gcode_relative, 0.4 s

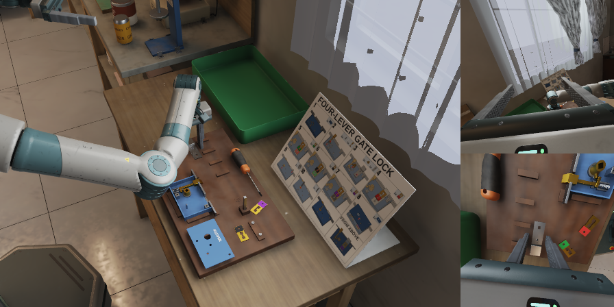R 654 -320 34, 0 1 -100, -93 36 0, 44. L 557 -100 512, 56 -83 -7, -83 -55 -12, 128. Base. Camera -51 -1135 1125, 51 47 -72, 67 -74 0

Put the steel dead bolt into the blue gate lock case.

T1 G91 G1 X-0.3 Y-0.1 Z0.6 A0.0 B0.0 C0.0 S3.6
